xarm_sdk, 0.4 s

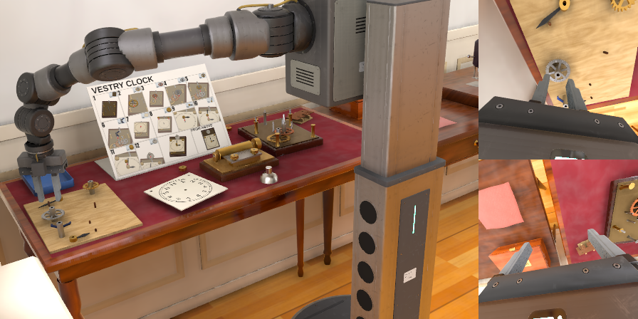R 412 -336 228, 0 0 -100, 0 100 0, 110. L 358 775 82, 0 0 -100, -51 -86 0, 33. Base. Camera -1063 1053 738, 79 -48 -39, -54 -84 -5
right.set_servo_cartesian([412.4, -335.5, 227.7, -180.0, 0.0, 180.0])
right.set_gripper_position(850)
left.set_servo_cartesian([357.9, 774.8, 82.4, 179.9, -0.1, -30.4])
left.set_gripper_position(252)
base.move(0.0, 0.0, 0.0)

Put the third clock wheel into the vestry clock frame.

right.set_servo_cartesian([412.1, -335.7, 227.7, -180.0, -0.1, 180.0])
left.set_servo_cartesian([358.9, 774.9, 77.1, 180.2, -0.1, -30.4])
